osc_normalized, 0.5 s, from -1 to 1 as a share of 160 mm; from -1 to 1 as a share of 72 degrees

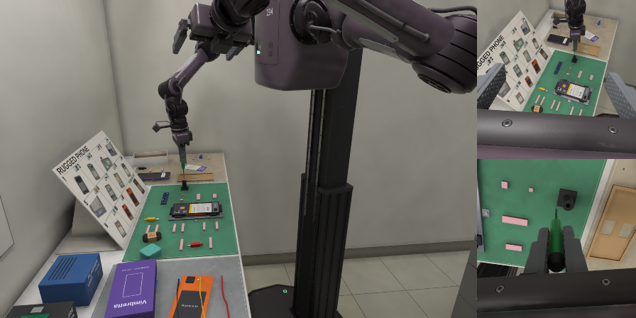R 348 -319 139, -5 0 -100, 5 -100 0, 14. L 352 173 557, 15 -88 -45, -99 -11 -13, 110. Base. Camera 504 862 562, -30 -89 -34, -95 32 0

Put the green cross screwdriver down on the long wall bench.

[-0.012, -0.109, -0.051, 0.001, 0.001, 0.015, 1.00, 0.003, 0.000, -0.001, 0.000, 0.000, 0.000, -1.00, 0.000, 0.000, 0.000]
